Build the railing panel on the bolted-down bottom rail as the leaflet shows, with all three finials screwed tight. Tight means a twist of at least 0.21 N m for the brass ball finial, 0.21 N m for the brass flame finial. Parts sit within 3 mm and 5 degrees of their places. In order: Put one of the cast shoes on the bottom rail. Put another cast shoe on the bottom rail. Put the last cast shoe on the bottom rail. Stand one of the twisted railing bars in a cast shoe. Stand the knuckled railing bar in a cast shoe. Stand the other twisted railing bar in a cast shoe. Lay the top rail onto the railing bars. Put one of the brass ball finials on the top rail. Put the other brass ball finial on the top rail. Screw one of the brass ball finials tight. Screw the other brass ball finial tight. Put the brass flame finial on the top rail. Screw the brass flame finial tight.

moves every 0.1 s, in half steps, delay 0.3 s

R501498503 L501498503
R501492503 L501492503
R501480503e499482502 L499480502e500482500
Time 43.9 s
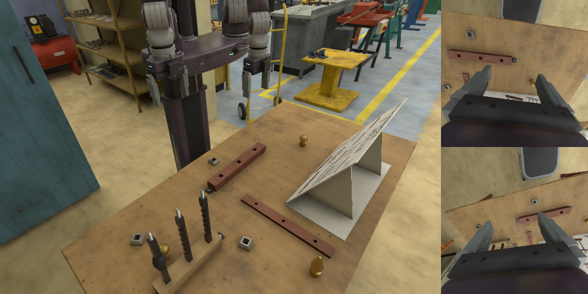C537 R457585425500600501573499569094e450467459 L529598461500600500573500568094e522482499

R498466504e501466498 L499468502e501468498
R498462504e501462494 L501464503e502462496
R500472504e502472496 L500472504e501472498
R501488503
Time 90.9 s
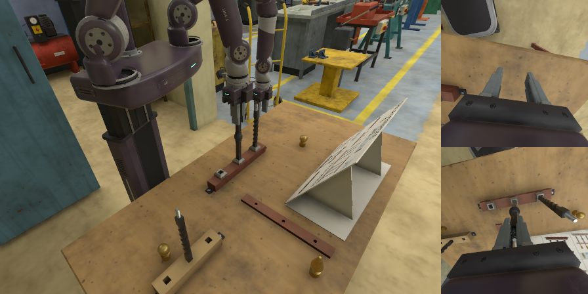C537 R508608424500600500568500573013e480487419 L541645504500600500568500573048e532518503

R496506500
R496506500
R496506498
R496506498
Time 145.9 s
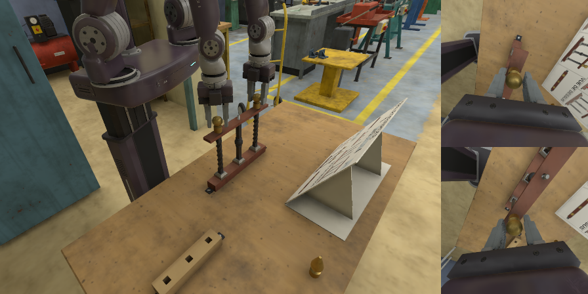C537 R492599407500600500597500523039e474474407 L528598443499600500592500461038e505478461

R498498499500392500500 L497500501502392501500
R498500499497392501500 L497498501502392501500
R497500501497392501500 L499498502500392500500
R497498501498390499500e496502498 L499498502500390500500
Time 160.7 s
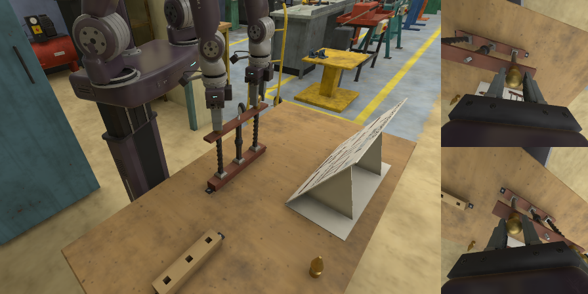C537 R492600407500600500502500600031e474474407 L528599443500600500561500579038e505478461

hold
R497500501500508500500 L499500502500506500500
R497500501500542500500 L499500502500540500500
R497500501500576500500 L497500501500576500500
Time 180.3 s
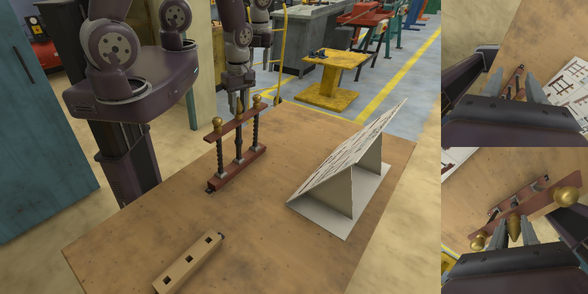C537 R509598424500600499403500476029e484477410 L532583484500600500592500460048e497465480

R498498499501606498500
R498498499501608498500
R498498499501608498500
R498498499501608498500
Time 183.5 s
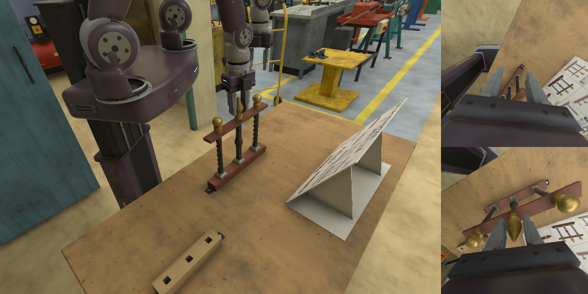C537 R509598424500600500570500571037e484477410 L532583484500600500592500460048e497465480

R498500499498392499500
R498500499498390499500
R499498497500392500500
R497498496499392502500
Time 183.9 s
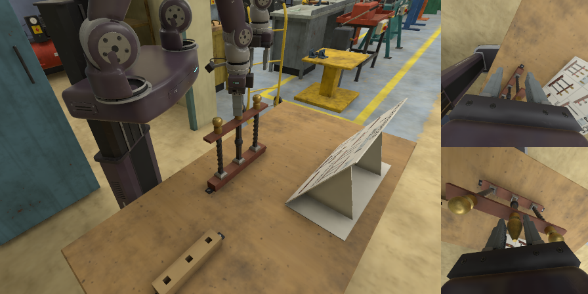C537 R509598424500600500495500600037e484477410 L532583484500600500592500460048e497465480

R496498498498392499500
R498498499498392499500
R498498499498392499500
R498498499500392500500
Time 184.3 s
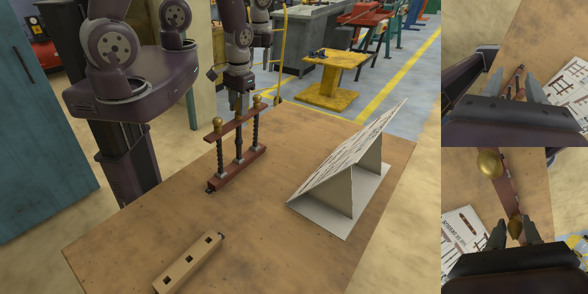C537 R509598424500600500423500564037e484477410 L532583484500600500592500460048e497465480

R496498498500390500500
R496500498498390499500
R496500498498392499500
R498498499500392500500
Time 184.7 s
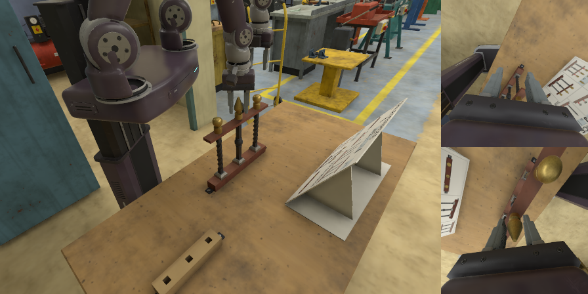C537 R509598424500600500401500486037e484477410 L532583484500600500592500460048e497465480

R498498499500392500500
R499498497500392500500
R496498498498392499500
R496498498498392499500
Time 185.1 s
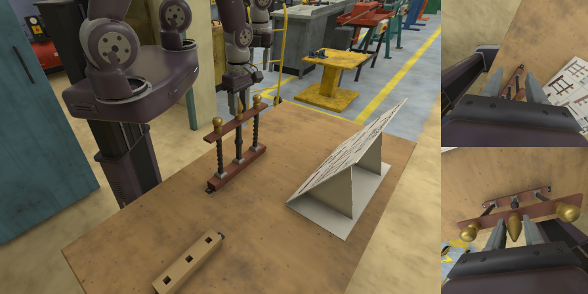C537 R509598424500600500443500418037e484477410 L532583484500600500592500460048e497465480

R496498498500400500500
R498498499500438500500
hold
hold
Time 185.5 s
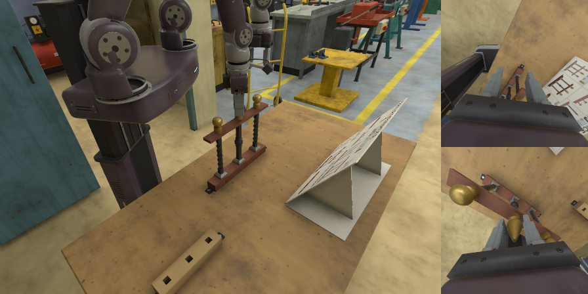C537 R509598424500600499521499402037e484477410 L532583484500600500592500460048e497465480

R496500498500500500463
hold
hold
hold
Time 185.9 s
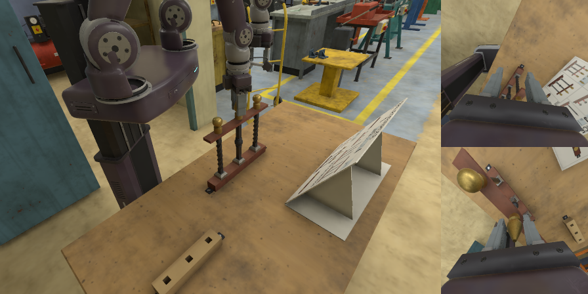C537 R509598424500600499530499405028e484477410 L532583484500600500592500460048e497465480

R497498496502508501500
R497500496503546499500
R496500498501588498500
R496500498502606501500
R498500499503608499500
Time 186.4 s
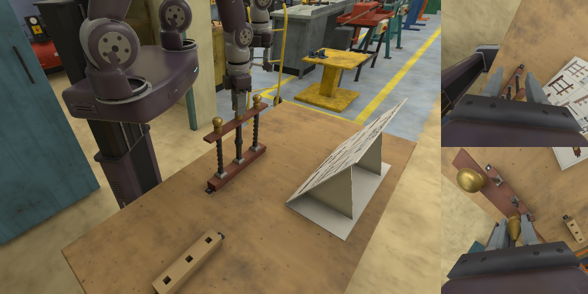C537 R509598424500600499523500403029e484477410 L532583484500600500592500460048e497465480

R498500499503608499500
R498500499503610499500
R498500499503610499500
R497500501503608499500
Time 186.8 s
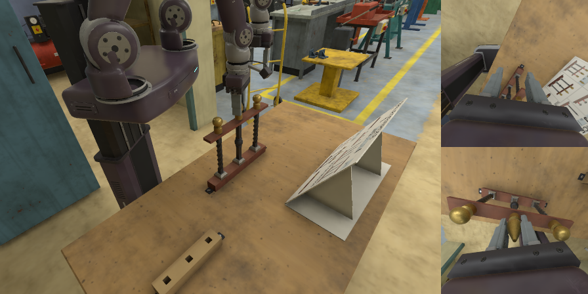C537 R509598424500600499447499415029e484477410 L532583484500600500592500460048e497465480

R497500501503608499500
R498500499501608498500
R500500500501610498500
R500500500502610496500
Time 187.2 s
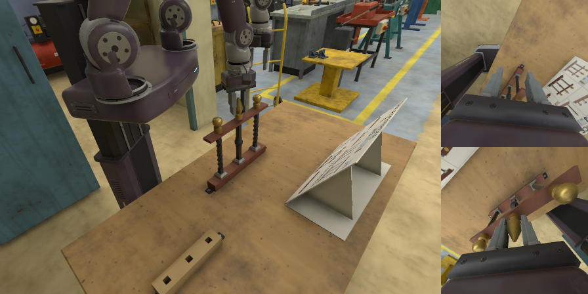C537 R509598424499600499402499482029e484477410 L532583484500600500592500460048e497465480

R500500500502610496500
R500500500501608498500
R500500500501608498500
R501500498501608498500
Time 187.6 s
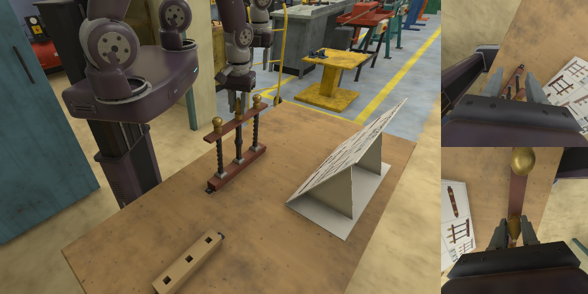C537 R508598424499600500421500561029e484477410 L531583484500600500592500460048e497465480

R499500497501608498500
R498500499501608498500
R498500499501608498500
R498500499501610498500
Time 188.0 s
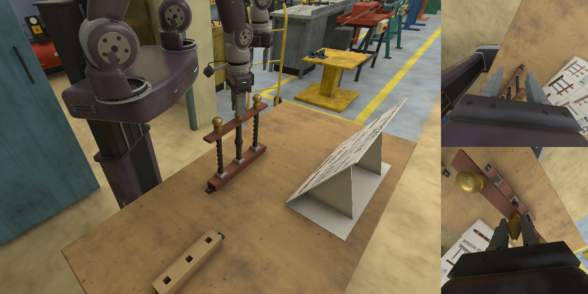C537 R509598424499600500492500600029e484477410 L531583484500600500592500460048e497465480

R499500497501610498500
R499500497501608498500e505498503 Le498500499
R498500499501608498500
R498500499501610498500
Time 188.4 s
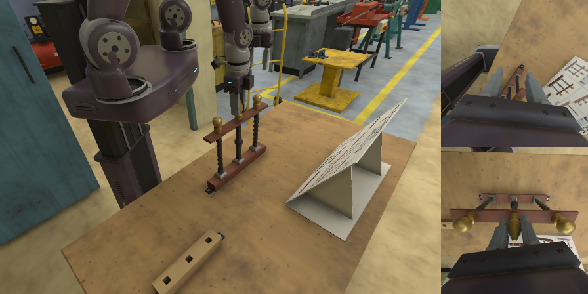C537 R509598424500600499569501573029e484477410 L532583484500600500592500460048e497465480

R499500497503610499500
R499500497503608499500
R498500499501608498500
R498500499501602498500
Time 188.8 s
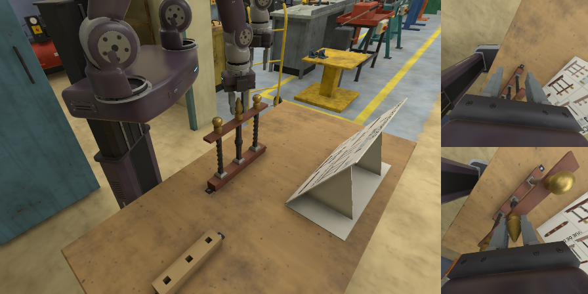C537 R509598424500600499600500498029e484477410 L532583484500600500592500460048e497465480

R498500499501562498500
R498500499501522498500
hold
hold
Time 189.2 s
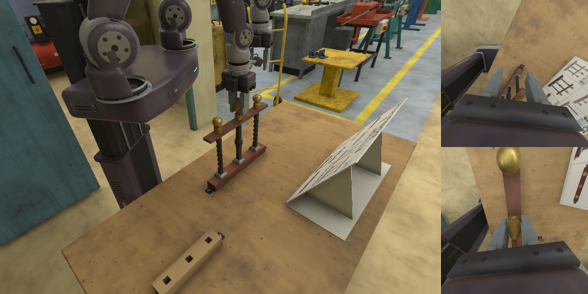C537 R509598424499600499571500430029e484477410 L532583484500600500592500460048e497465480

R498500499501452498510
R499500497501406498508
R499500497498392499500
R498498499498392499500
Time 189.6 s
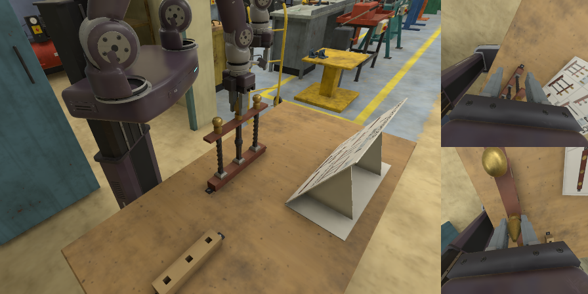C537 R509598424500600500572500430029e484477410 L532583484500600500592500460048e497465480

R496498498500392500500
R496498498500392500500
R498498499500390500500
R498498499500390500500
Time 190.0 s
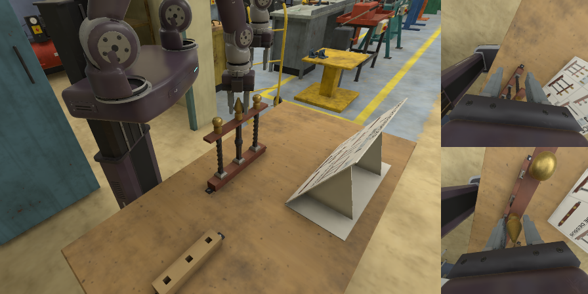C537 R509599424500600499600500505037e484477410 L532583484500600500592500460048e497465480

R496498498500392500500
R496498498498392499500
R498500499498392499500
R498500499500392500500
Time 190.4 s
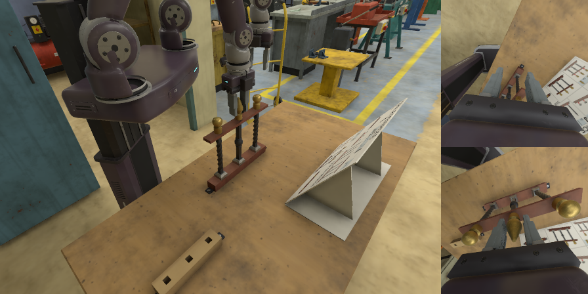C537 R509598424500600500563500577037e484477410 L532583484500600500592500460048e497465480

R496498498500392500500
R497498496498390499500
R498498499498390499500
R498498499498392499500
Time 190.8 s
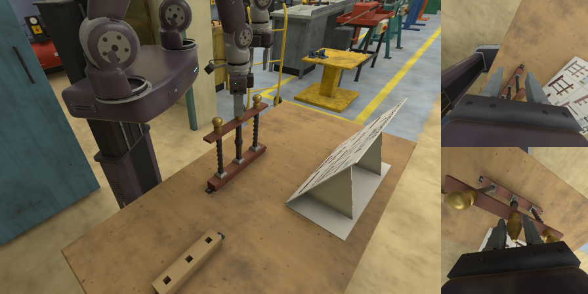C537 R509599424500600500496500600037e484477410 L532583484500600500592500460048e497465480

R496500498498392499500
R496500498499392502500
R498498499499392502500
R499498497498390499500
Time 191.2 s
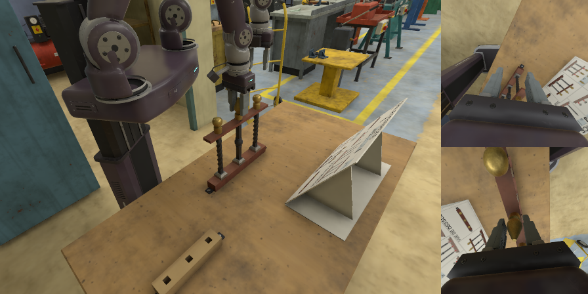C537 R509598424501600500417501556037e484477410 L532583484500600500592500460048e497465480

R496498498499392497500
R496498498500392500500
R498498499500392500500
R498498499500392500500
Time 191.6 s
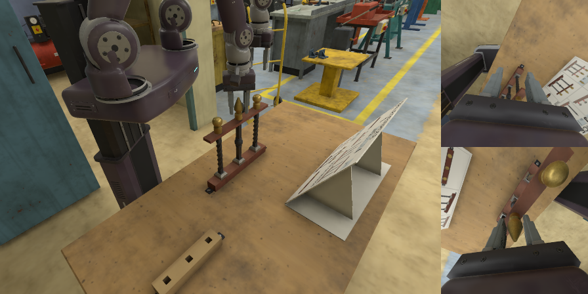C537 R509599424500600499403500476037e484477410 L532583484500600500592500460048e497465480

R496498498498390499500
R498500499498392499500
R498500499500392500500
R497498496500398500500
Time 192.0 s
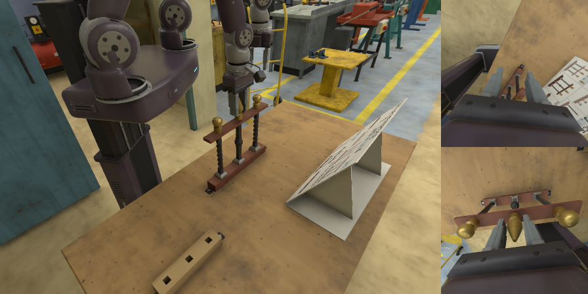C537 R509598424500600500452500412037e484477410 L532583484500600500592500460048e497465480

R497498496500436500500
hold
hold
R498498499501500498463
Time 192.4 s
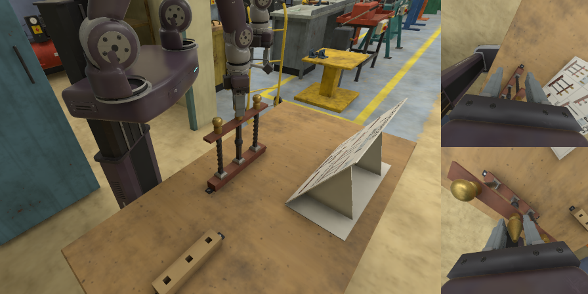C537 R509598424500600499526500404037e484477410 L532583484500600500592500460048e497465480

hold
hold
hold
R496498498500508500500
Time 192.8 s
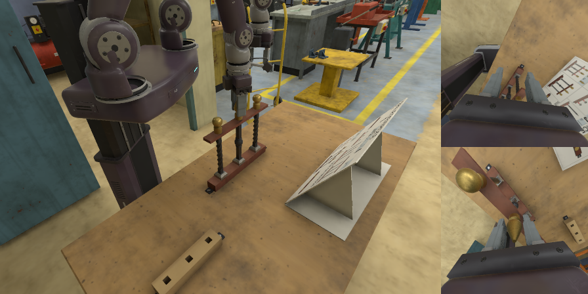C537 R509598424500600500530500405029e484477410 L532583484500600500592500460048e497465480

R496498498500548500500
R496500498500588500500
R496500498502604501500
R496500498502608501500
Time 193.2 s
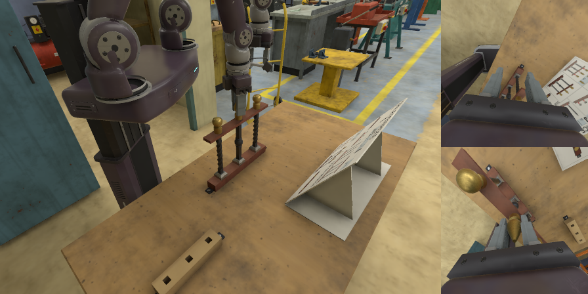C537 R509598424500600500523500403029e484477410 L532583484500600500592500460048e497465480

R496498498502610501500
R497498501503608499500
R497498501503608499500
R497498501503608499500
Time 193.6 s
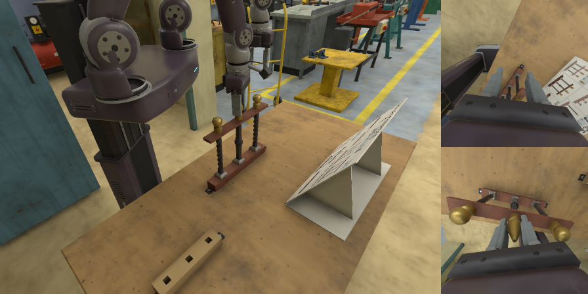C537 R509599424500600499447499415029e484477410 L532583484500600500592500460048e497465480

R498498499503608499500
R500498500503610499500
R500498500501608498500
R499500502501608498500
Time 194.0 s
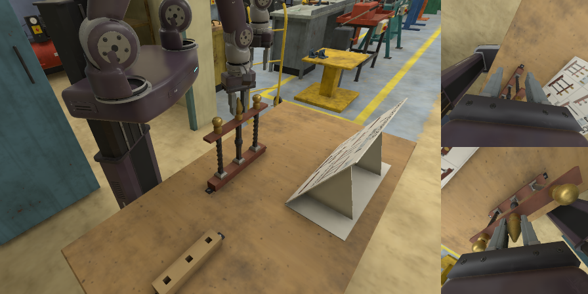C537 R509599424499600499402499482029e484477410 L532583484500600500592500460048e497465480

R500500500502608496500
R500500500502608496500
R500500500501608498500
R500500500501608498500
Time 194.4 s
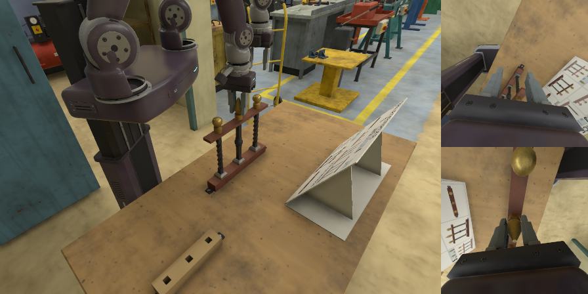C537 R508599424499600499421500561029e484478410 L531583484500600500592500460048e497465480

R500498500501608498500e505498504 Le498500499
R500498500501608498500
R500498500500608500500
R498498499501608498500
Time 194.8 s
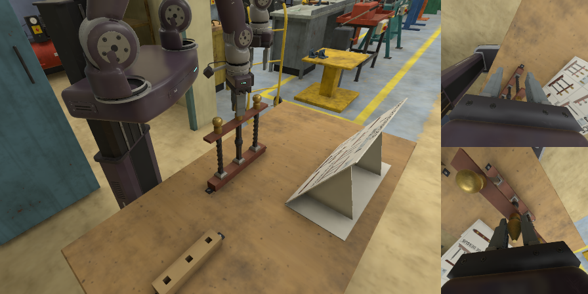C537 R508599424500600500491500600029e484477410 L531583484500600500592500460048e497465480

R498498499501608498500
R499498497503610499500
R499498497503610499500
R498500499501608498500
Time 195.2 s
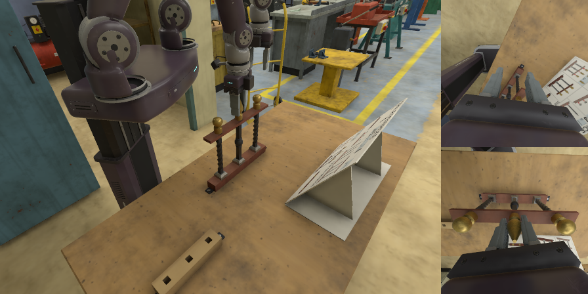C537 R509599424500600499567501574029e484477411 L532583484500600500592500460048e497465480

R498500499501608498500
R499500497502608496500
R499500497502608496500
R497500496501600498500
